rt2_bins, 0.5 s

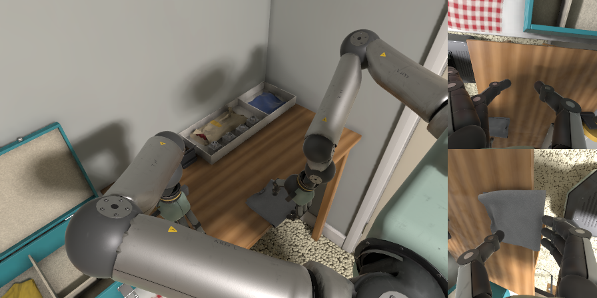R 421 -105 48, 36 0 -93, -93 -1 -36, 64, tips 0 -41 145, 23 40 147, 0 40 147, -23 41 147. L 560 218 120, 6 -1 -100, 100 1 6, 39, tips 0 30 145, 23 -102 130, 0 -27 146, -23 -103 129. Base. Camera 96 459 886, 53 -49 -69, -70 -71 -3

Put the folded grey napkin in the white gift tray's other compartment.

0 114 127 117 127 105 128 154 128 133 128 128 122 128 128 122 128 128 122 128 128 128 128 128 128 128 175 128 128 128 128 128 128 128 128 128 128 128 128 128 128 128
